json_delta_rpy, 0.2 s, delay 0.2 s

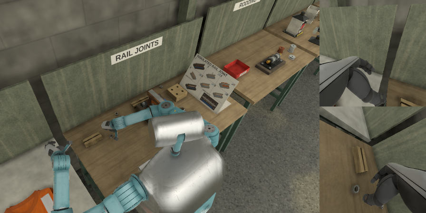R 601 20 78, 17 -29 -94, 85 52 -1, 24, tips 15 20 124, 15 74 125, 6 43 74. L 553 334 244, 45 -55 -71, -77 -64 0, 72, tips 15 -3 124, 24 -90 126, 6 -90 125. Base. Camera -240 429 1329, 48 -48 -74, -64 -77 8

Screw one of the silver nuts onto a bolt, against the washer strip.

{"right": {"position": {"x": 0.1, "y": -0.4, "z": -0.4}}}
